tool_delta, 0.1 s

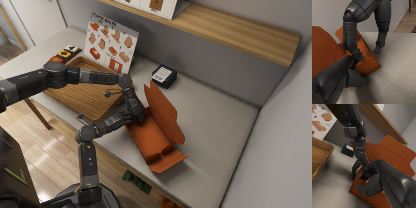R -154 816 543, 35 84 42, 69 -53 49, 32, tips 15 23 124, 21 70 125, 4 70 125, -13 71 122, -27 72 109. L -108 877 590, 0 100 0, -52 0 85, 9, tips 15 -41 123, 21 -65 124, 4 -66 125, -13 -66 121, -27 -66 109. Base. Camera 894, 1 78 62, 100 -1 0

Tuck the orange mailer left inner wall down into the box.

R494491513501500500499t500501500i500499500r500500500 L501500500500500500491t501496499i500502500m500502500r500501500l499499500
